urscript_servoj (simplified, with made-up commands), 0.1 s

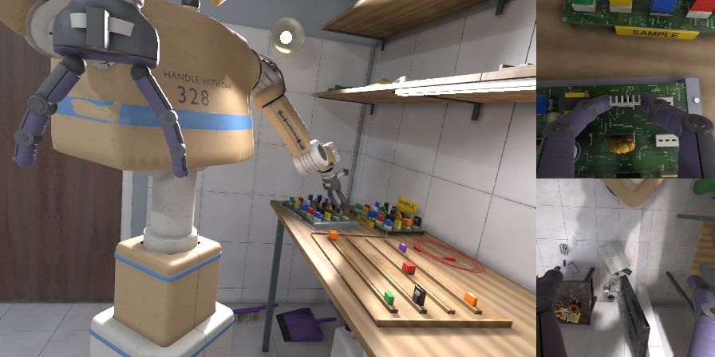R joints 150 59 -121 143 -81 34 129, 241 -341 1140, 0 0 -100, 76 64 0, 126, tips 0 -74 146, 0 74 147. L joints 33 21 93 78 35 -70 7, 180 765 861, 31 41 -86, 80 -60 0, 23, tips 0 20 146, 0 -20 146. Torso joints 590. Base. Camera 546 -554 1204, -47 86 -19, 86 49 11
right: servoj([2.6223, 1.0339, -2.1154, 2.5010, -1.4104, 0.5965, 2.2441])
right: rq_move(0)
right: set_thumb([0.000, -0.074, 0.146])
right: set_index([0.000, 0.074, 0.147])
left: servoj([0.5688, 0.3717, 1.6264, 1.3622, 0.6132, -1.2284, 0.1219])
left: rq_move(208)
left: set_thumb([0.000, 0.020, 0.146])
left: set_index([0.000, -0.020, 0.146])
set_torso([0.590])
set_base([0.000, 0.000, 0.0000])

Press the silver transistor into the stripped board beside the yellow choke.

right: servoj([2.6222, 1.0357, -2.1164, 2.5007, -1.4113, 0.5953, 2.2422])
left: servoj([0.5653, 0.3712, 1.6165, 1.3715, 0.6217, -1.2385, 0.1229])
left: rq_move(238)
left: set_thumb([0.000, -0.004, 0.134])
left: set_index([0.000, 0.015, 0.128])
set_base([0.000, 0.000, -0.0001])
